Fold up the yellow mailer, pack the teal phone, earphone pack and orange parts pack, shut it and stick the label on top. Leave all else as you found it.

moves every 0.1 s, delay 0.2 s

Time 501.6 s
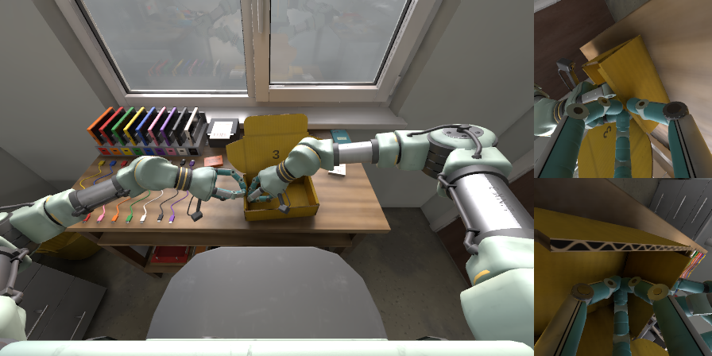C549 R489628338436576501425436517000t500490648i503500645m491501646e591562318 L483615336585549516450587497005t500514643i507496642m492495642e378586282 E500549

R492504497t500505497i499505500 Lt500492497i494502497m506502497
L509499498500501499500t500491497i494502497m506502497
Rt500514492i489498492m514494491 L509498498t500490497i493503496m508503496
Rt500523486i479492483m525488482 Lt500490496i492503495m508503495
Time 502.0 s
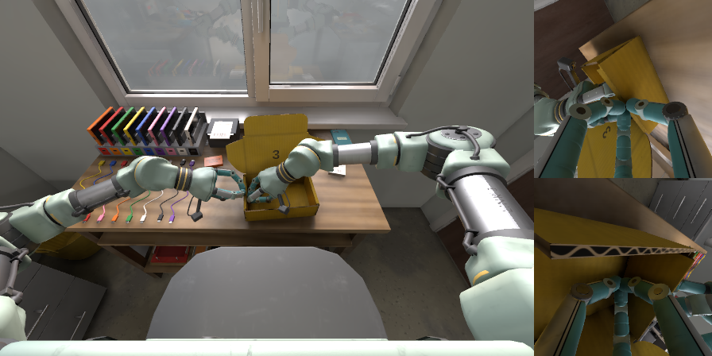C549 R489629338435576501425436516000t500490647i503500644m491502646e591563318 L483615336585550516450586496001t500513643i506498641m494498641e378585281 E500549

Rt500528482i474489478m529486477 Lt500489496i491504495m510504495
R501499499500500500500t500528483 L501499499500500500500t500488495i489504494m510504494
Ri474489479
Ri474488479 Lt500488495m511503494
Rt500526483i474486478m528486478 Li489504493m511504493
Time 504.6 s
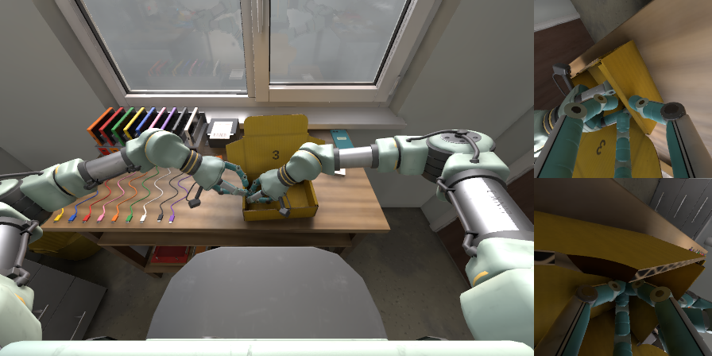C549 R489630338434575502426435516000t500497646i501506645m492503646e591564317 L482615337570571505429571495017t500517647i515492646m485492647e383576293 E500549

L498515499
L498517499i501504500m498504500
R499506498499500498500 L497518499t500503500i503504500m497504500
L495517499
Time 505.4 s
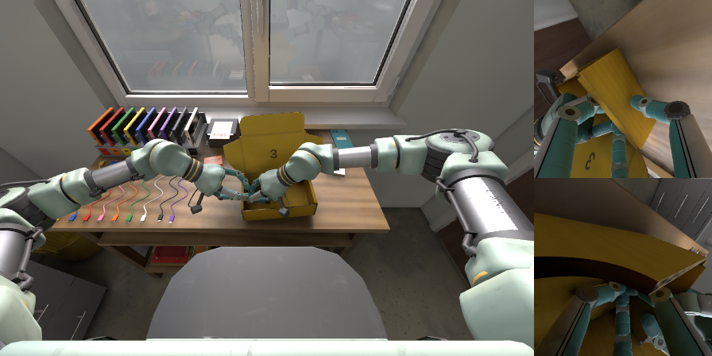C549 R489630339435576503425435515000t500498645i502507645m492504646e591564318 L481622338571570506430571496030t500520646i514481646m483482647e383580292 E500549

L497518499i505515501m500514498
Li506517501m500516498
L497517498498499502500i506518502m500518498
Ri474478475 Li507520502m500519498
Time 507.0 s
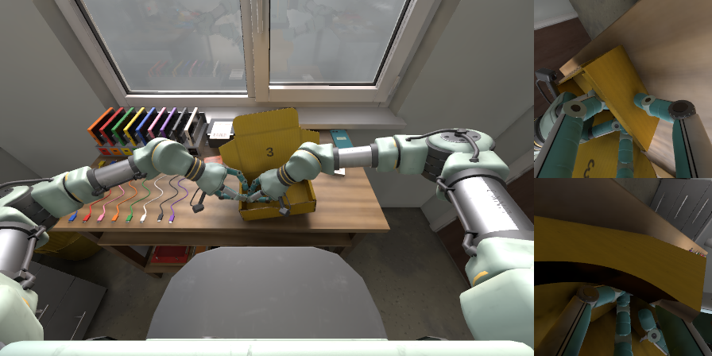C549 R489630338435576503425435514000t500499645i502508646m492505646e591564318 L483621338571571506430571495025t500526647i516497645m481497645e384579293 E500549

L493480497i488496497
L492487499t500494498i489500496m509500497
Lt500496499i494501498m505501499
Lt500496499i495501498m504501498
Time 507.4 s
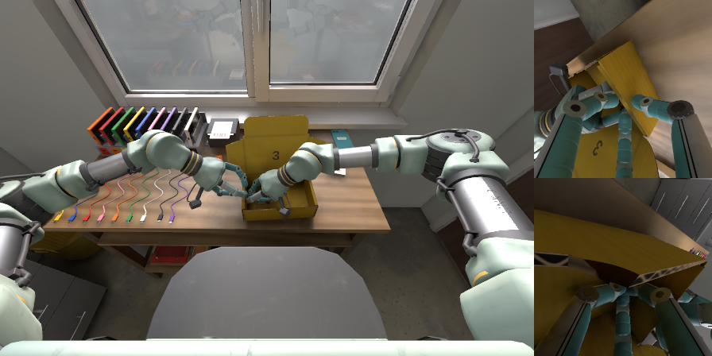C549 R489631338435576502425436515000t500499645i501508645m492504646e591564317 L482615337570571506429571494018t500521645i514495645m486494644e383576293 E500549

Lt500500502i505497503m496497503
L500499499t500500503i506496504
Lt500499500i498501500m502501500
Lt500488494i484509491m516509491
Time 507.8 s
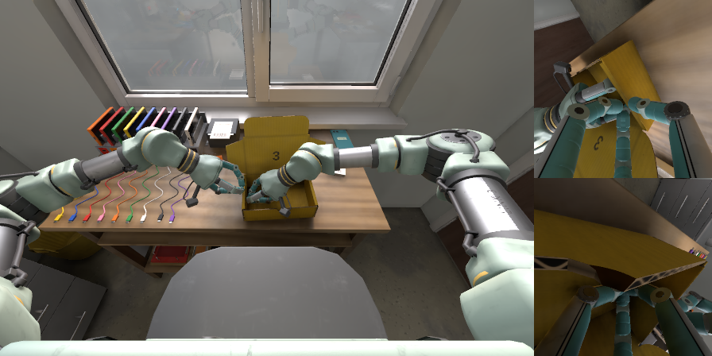C549 R489631338435576502425436515000t500499645i501508645m492504646e592564317 L481613337570571506429571494009t500516644i508495643m490495643e383576293 E500549

Lt500500501i502499501m498499501
Lt500503502
hold
Lm496497502
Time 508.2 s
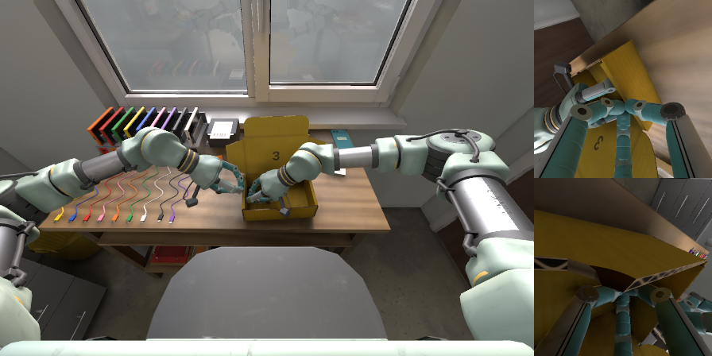C549 R489631338435576502425435516000t500499645i501508645m492504646e592564317 L481613337570571506429571494001t500511643i506498642m493497642e383576293 E500549

R500499499500500500500
hold
hold
hold
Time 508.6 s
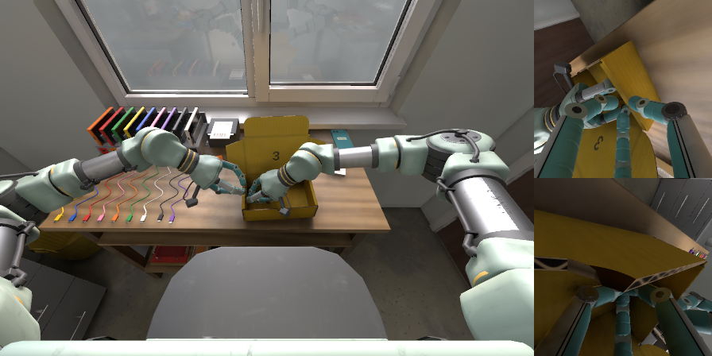C549 R489631338435576502425435515000t500498645i501508645m492504646e592564317 L481613337570571506429571494017t500517646i514492646m485492646e383576293 E500549

hold
Rt500522484
L500498499
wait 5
L500500498
hold
hold
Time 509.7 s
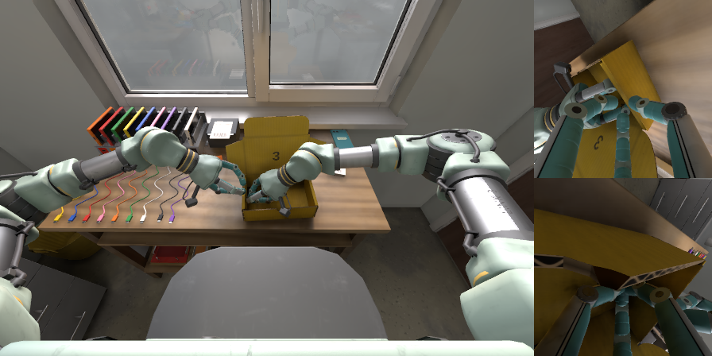C549 R489630338435576502425435515000t500497646i501507645m492503646e592564317 L481613337570571506429571494017t500517646i514492647m485492646e383575292 E500549

hold
L502503500
L503507500500501500500
L502511500
L501511500t500501500i501499500m499499500
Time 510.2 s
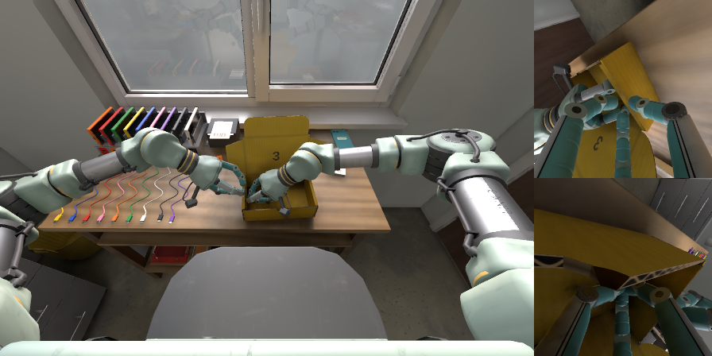C549 R489630338435576502425435515000t500497646i501507645m492503646e592564317 L481614337570571506429571494017t500517646i514492647m485492646e382576292 E500549

L499512500
L499514499
L499517499i502502500m498502500
L499519499t500502500i503503500m496503500
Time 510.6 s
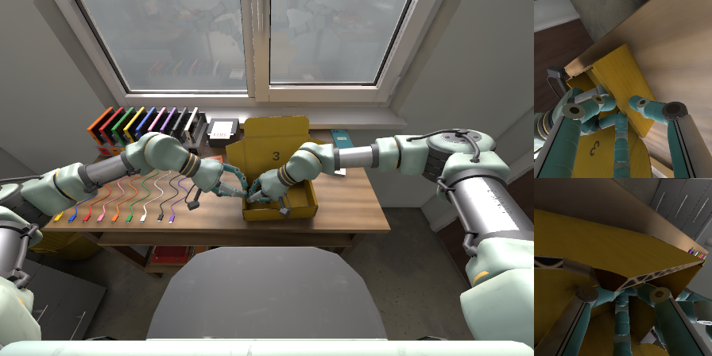C549 R489630338435576503425435515000t500497646i501507645m492503646e592564317 L481617337571570505430571496021t500518646i515488646m486488646e383577292 E500549

L500522499m497504500
L500524499m496506501
L500524498i502509501m496509502
L500524498i502513501m495512502
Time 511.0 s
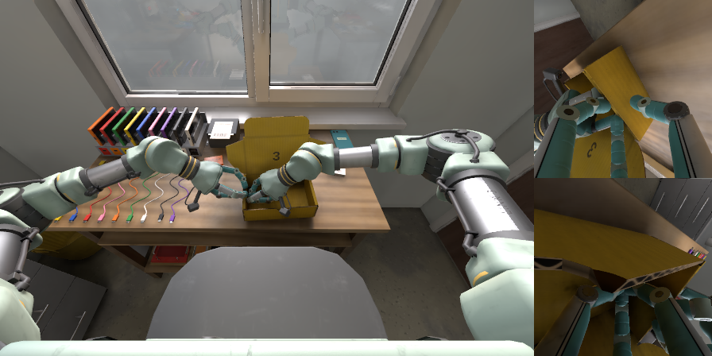C549 R489630339435576503425435515000t500497646i501507645m492503646e592564318 L480619338572569506431572496029t500519646i515481645m486481645e383579292 E500549

Ri475479476 L501525498i502516501m494515502
L502525498i502519502m494517502
Li502521501m493520502
Li502524501m493522502
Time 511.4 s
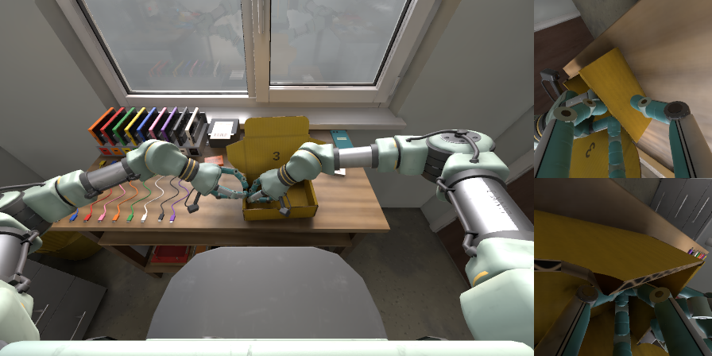C549 R489630339435576503425435515000t500497646i501507645m491503646e592564318 L480620338573568506432574497034t500520646i516476645m487477645e382580291 E500549

Li502526500m493524501
Li502527499m492525500
Li502529499m492526500
Lt500502500i504529498m490527499
L503522498i504530498m489527499
L504517498t500503500i506531497m487527499
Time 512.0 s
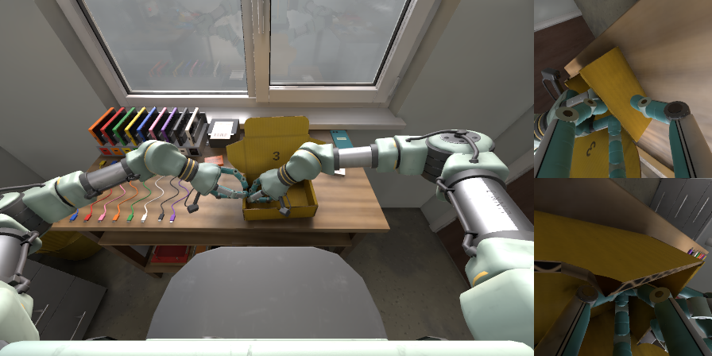C549 R489630339435576503425435515000t500497646i501507645m491503646e592564319 L480620339574567506433574497033t500520646i516477647m487478646e382581291 E500549

L504511498i506531497m487527499
L505505498t500503500i508530497m486525498
L504499498i509527497m484524498
L502493499t500503500i513525497m482520498
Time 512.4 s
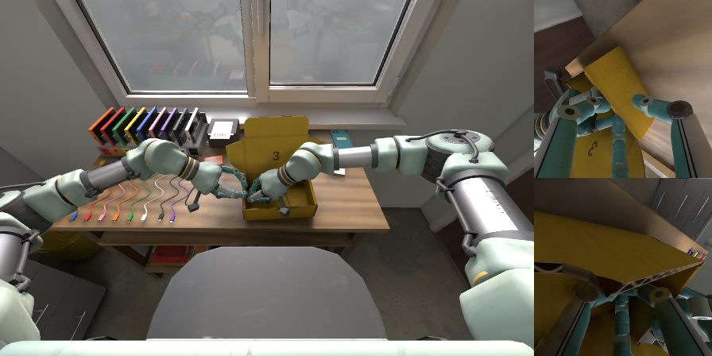C549 R489630339435576503425435515000t500497646i501507645m491503646e591564319 L481619338574567506433574497028t500523646i515484646m485485646e383580292 E500549

L498487499499499502500i515520498m482516499
L494482498499499499500t500502500i517515498m482509500
L485480497500499494500t500503500i516505499m485502500
L478479498501500490500t500503500i511500499m492497500
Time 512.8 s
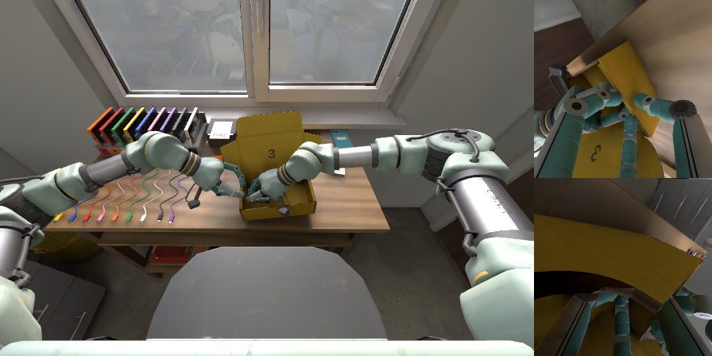C549 R489630338434576502426435515000t500498645i501508645m491503646e591564318 L482615338572569505431572496031t500526646i520502644m475502644e383578293 E500549

L481485498501500491500t500502500i499484503m505485502
Li493481503m511483502
L498497499i492483502m512485501
Li495490500m507493500
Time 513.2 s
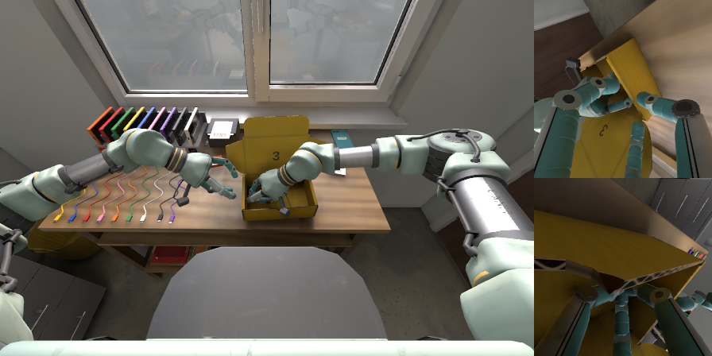C549 R489630338435576502425435515000t500497646i500507645m491502646e592564317 L476609337578563506437578495051t500529646i534504644m463501645e378577287 E500549

Li498495500m504497500
hold
Lm501499500
R502498500
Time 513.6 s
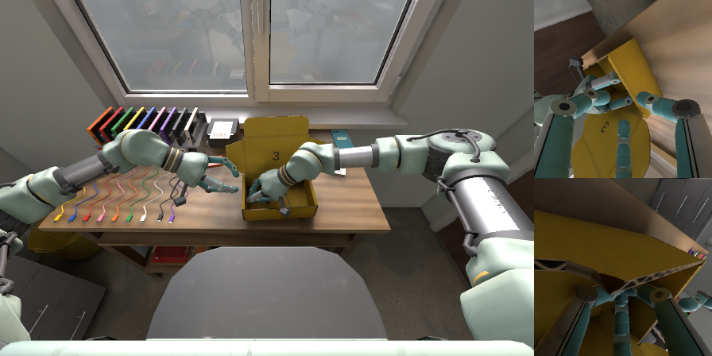C549 R489630338435576502425435515000t500497646i500507645m491502646e592564317 L476608337578562506438579495042t500529646i525486646m474486647e378577286 E500549

R503493501499499499500
R510487502499498496500
R520482502500498492500
R529476501502497490500
R532470500504495492500
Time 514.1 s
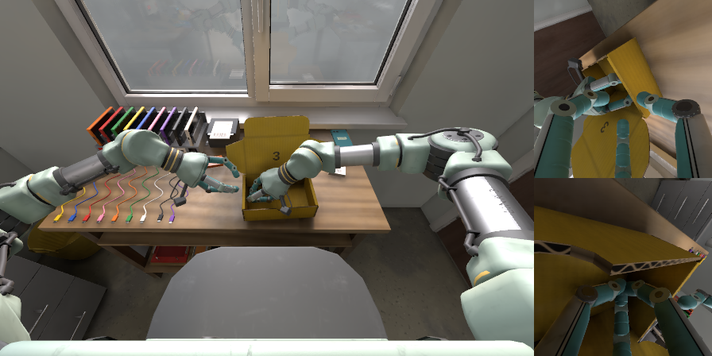C549 R490629338436577501424437515000t500497646i500507645m491502646e592562317 L476608336578562506438579495042t500529646i525486647m475486647e378577286 E500549

R532462501505494496500
R534456502505493499500
R536460501503495499500t500520486i477482479m528487478
R537471498501498496500t500509493i489490490m517494489
